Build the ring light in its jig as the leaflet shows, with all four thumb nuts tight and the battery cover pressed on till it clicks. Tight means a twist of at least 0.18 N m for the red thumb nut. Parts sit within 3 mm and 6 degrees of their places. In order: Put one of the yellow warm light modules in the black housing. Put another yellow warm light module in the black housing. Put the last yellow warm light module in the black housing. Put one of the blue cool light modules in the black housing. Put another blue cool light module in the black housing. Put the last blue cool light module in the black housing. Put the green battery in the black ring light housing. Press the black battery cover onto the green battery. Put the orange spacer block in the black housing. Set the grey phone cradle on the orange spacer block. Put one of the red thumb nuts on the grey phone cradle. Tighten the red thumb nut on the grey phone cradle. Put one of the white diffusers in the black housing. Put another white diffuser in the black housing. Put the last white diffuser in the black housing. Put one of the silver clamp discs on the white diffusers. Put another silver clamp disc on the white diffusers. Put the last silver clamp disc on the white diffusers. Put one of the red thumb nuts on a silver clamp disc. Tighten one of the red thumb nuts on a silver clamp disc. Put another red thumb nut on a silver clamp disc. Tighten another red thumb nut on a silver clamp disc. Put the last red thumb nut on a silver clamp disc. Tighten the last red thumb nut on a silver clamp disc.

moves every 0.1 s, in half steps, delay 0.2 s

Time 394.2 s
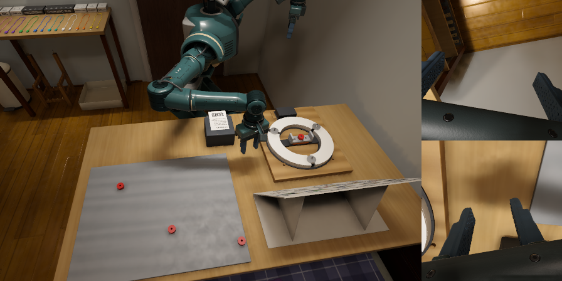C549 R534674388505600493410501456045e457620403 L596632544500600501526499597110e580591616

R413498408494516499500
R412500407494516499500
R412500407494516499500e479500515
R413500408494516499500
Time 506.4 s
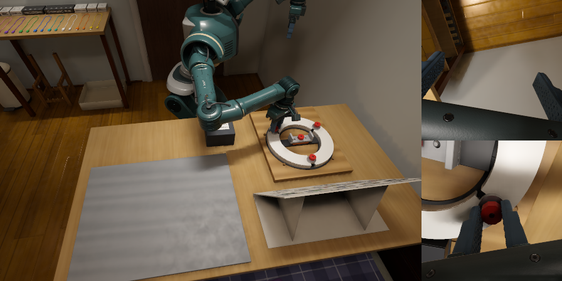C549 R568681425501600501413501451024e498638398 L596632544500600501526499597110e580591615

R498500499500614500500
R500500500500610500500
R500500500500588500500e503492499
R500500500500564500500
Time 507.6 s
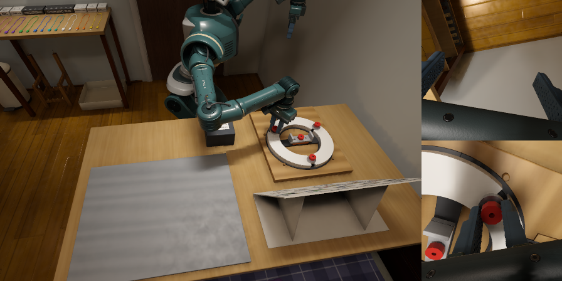C549 R568681425501600501430500571025e498638398 L596632544500600501526499597110e580592615

R500500500500388500500
R500500500499386502500
R500500500499386502500
R500500500502386501500
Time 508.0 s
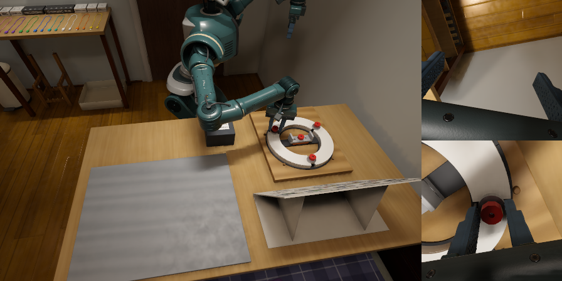C549 R568681425501600501400501507032e498638398 L596632544500600501526499597110e580592615

R500500500502388501500
R500500500500388500500
R500500500500386500500
R500500500500386500500
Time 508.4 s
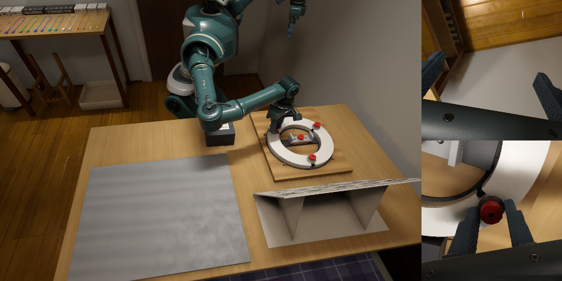C549 R568681425500600501430501429032e499638398 L596632544500600501526499597110e580592615

R500500500500388500500e498490499
R500500500502388501500
R500500500502386501500
R500500500500386500500
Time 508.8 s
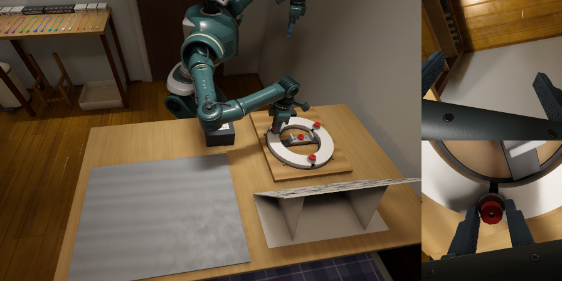C549 R568681425501600500509500400032e499637398 L596632544500600501526499597110e580592615

R500500500500386500500
R498500499500386500500
R500500500502384501500
R500500500502386501500
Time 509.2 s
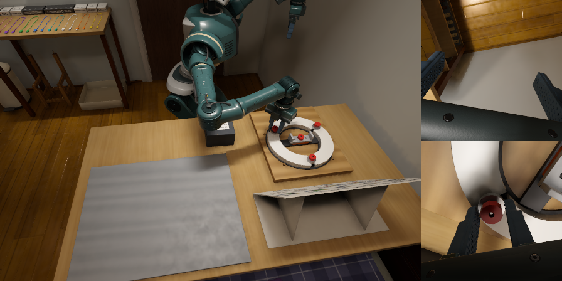C549 R568681425501600500582500442032e498637398 L596632544500600501526499597110e580591615

R500500500500388500500
R500500500500386500500
R500500500500386500500
R500500500500386500500
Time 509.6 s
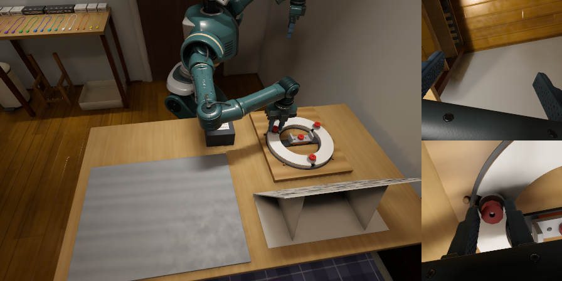C549 R568681425501600501597499526032e498637398 L596632544500600501526499597110e580591615

R500500500500386500500
R500500500499392502500e503492499
R501500498499410502500
R501498498500438500500
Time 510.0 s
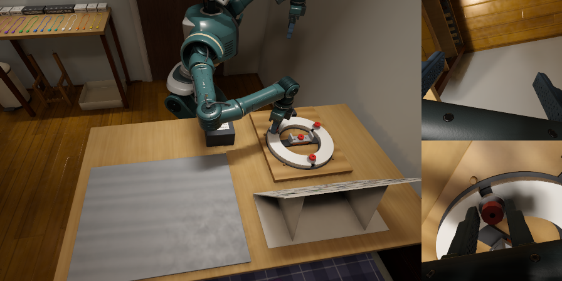C549 R568681425501600501543499590032e498637398 L596632544500600501526499597110e580591615

R500500500500466500500
hold
hold
hold
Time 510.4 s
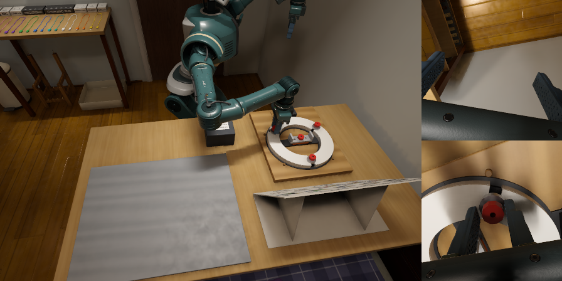C549 R568681425501600500493500600032e498636397 L596632544500600501526499597110e580592615

R500500500502500501468
hold
R500500500500500500500
hold
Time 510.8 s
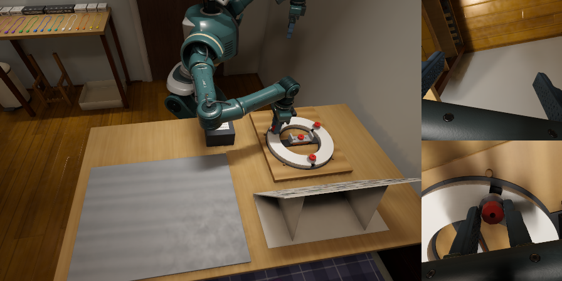C549 R568681425500600501492499600026e498636397 L596632544500600501526499597110e580592615

R501500498498514499500
R501500498498536499500
R501500498498564499500
R501500498498594499500
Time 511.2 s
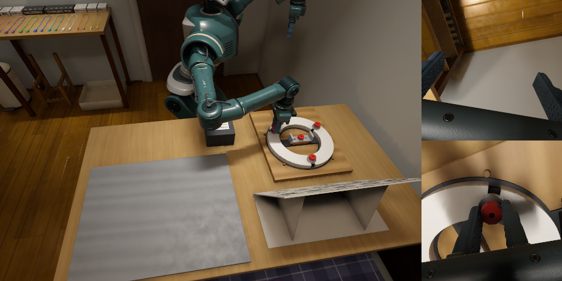C549 R568681425500600501500499600024e498636397 L596632544500600501526499597110e580592615

R499500497498610499500
R499500497498614499500
R499500497497614501500
R499500497497616501500
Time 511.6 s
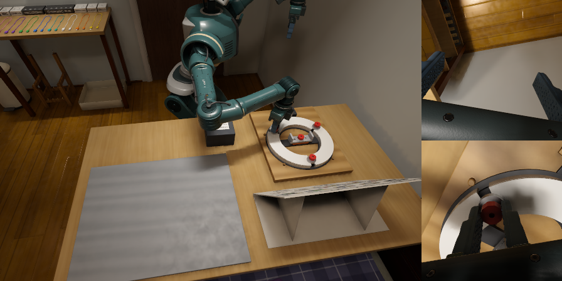C549 R568681425500600502566498575024e498637397 L596632544500600501526499597110e580592615

R499500497497612501500
R499500497497614501500e498496499
R499500497497616501500
R499500497497616501500
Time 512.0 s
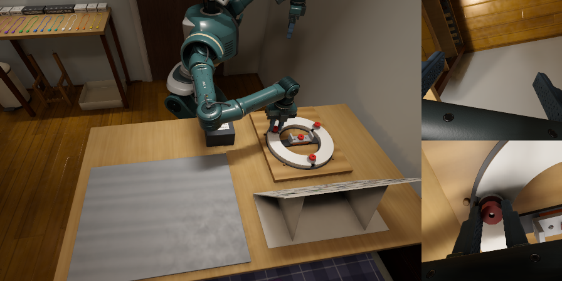C549 R568681425501600502600499499024e498637398 L596632544500600501526499597110e580592615

R499500497499616502500
R499500497499614502500
R498500499499614502500
R498500499499616502500
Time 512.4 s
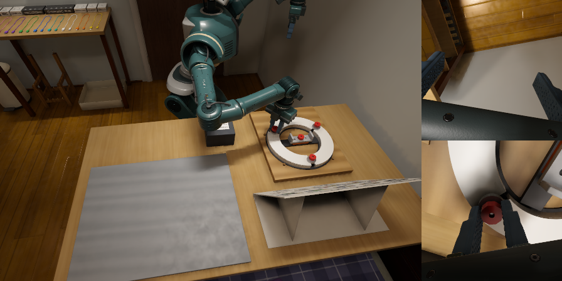C549 R568681425501600501563500423024e498637398 L596632544500600501526499597110e580591615

R498500499499614502500
R498500499499614502500e498498499
R498500499500614500500
R498500499500614500500
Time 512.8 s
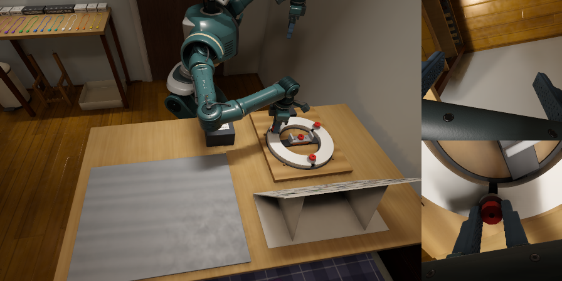C549 R568681425501600501482501402024e498638398 L596632544500600501526499597110e580591615

R498500499499614502500
R498500499500614500500
R498500499500616500500
R498500499499614502500
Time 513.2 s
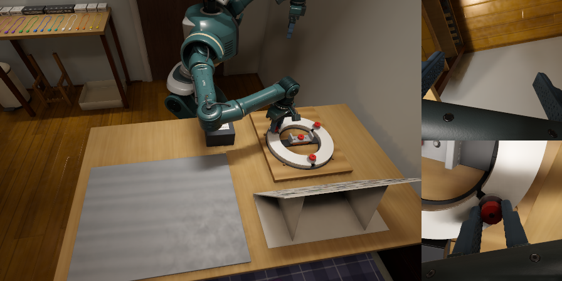C549 R568681425501600501413501451024e498638398 L596632544500600501526499597110e580591616

R500500500499612502500e503496499
R500500500497614501500
R498500499497602501500
R498500499500578500500
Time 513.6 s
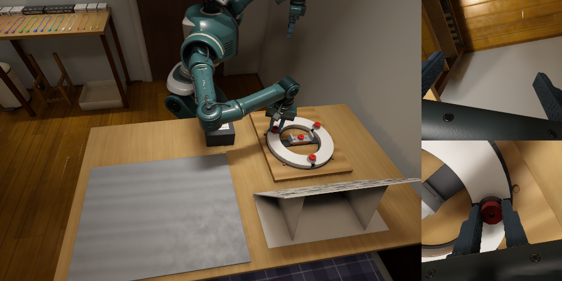C549 R568681425501600501406500534024e498638398 L596632544500600501526499597110e580591615

R500500500500548500500
R500500500500522500500
hold
hold
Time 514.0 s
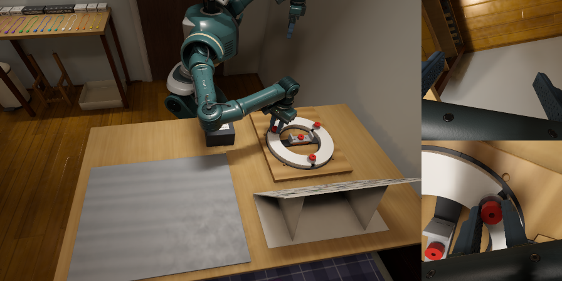C549 R568681425501600501435500576024e499638398 L596632544500600501526499597110e580591615

R500500500500476500510
R500500500500448500508
R500500500500420500500
R500500500500398500500
